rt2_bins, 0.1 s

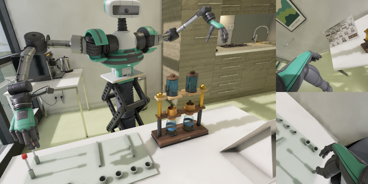R 308 -630 920, -1 1 -100, 97 -24 -1, 35, tips 15 21 124, 23 72 125, 7 72 125, -10 40 66, -22 39 59. L 410 489 1205, 0 0 -100, -100 1 0, 96, tips 15 12 123, 21 -106 124, 4 -106 125, -13 -107 122, -28 -104 102. Base. Camera 952 -597 1309, -74 55 -38, 62 79 -5

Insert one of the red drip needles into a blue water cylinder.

0 125 118 124 128 129 126 160 128 128 128 128 128 128 128 128 128 128 128 128 128 128 128 128 128 128 128 128 128 0 128 128 128 128 128 128 128 128 128 128 128 128 128 128 128 128 128 128
